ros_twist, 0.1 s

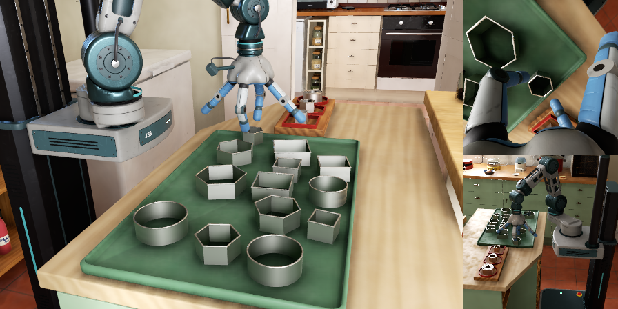R 413 72 65, 0 0 -100, 9 100 0, 64, tips 0 -41 157, 124 0 138, 0 42 157, -124 0 138. Base. Camera 673 -891 383, -29 88 -38, 95 30 -3

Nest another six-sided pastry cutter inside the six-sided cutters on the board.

twist: {linear: {x: -0.001, y: 0.000, z: -0.072}, angular: {x: 0.00, y: 0.00, z: 0.00}}
gripper: {position: 0.064}
thumb: {thumb_x: 0.000, thumb_y: 0.000, thumb_z: 0.000}
index: {index_x: 0.000, index_y: 0.000, index_z: 0.000}
middle: {middle_x: 0.000, middle_y: 0.000, middle_z: 0.000}
ring: {ring_x: 0.000, ring_y: 0.000, ring_z: 0.000}
cmd_vel: {linear: {x: 0.000, y: 0.000}, angular: {z: 0.00}}
